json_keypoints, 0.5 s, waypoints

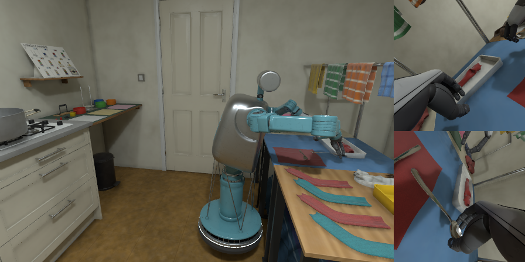R 600 -103 841, 39 -17 -90, 45 89 2, 34, tips 15 23 124, 21 72 126, 4 70 125. L 520 202 892, 24 -2 -97, -97 6 -24, 21, tips 15 -29 124, 21 -64 126, 4 -65 125. Base. Camera 3 -1363 1322, -18 94 -29, 98 18 0
{"right": {"points": [553.3, -82.2, 949.1, 588.1, -126.9, 840.0, 611.9, -79.0, 841.1], "thumb": [14.9, 22.7, 124.1], "index": [20.8, 72.0, 125.5], "middle": [4.3, 70.4, 125.0]}, "left": {"points": [491.4, 203.9, 1008.4, 500.4, 202.9, 887.0, 539.7, 200.4, 896.7], "thumb": [15.1, -28.8, 124.2], "index": [21.5, -64.2, 125.5], "middle": [4.4, -64.6, 125.3]}, "base": [0.0, 0.0, 0.000]}

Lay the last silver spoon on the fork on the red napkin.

{"right": {"points": [510.5, -61.9, 948.4, 539.1, -108.9, 840.0, 565.4, -80.1, 841.5], "thumb": [15.9, 31.7, 122.1], "index": [20.8, 64.0, 123.5], "middle": [3.7, 67.6, 124.5]}, "left": {"points": [491.6, 203.7, 1008.6, 500.6, 202.7, 887.2, 539.9, 200.1, 896.9], "thumb": [14.9, -28.9, 124.3], "index": [21.5, -64.0, 125.5], "middle": [4.4, -64.5, 125.3]}}
